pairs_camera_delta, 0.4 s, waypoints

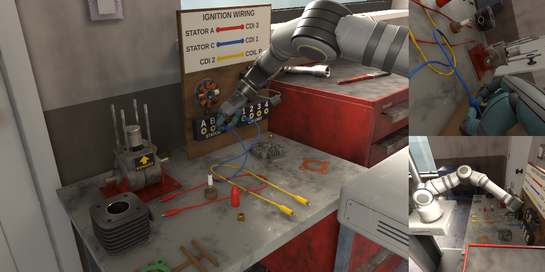R 58 -22 952, -20 72 66, -80 27 -54, 3, tips 19 29 90, 16 51 93, 6 38 53. Base. Camera 440, -5 -92 -39

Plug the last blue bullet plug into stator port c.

position x=+12 y=+8 z=-15 rotation rx=-0.4 ry=-8.8 rz=-3.8 grip=+9 thumb thumb_x=-2 thumb_y=-9 thumb_z=+1 index index_x=+0 index_y=+9 index_z=-1 middle middle_x=+0 middle_y=-1 middle_z=+4
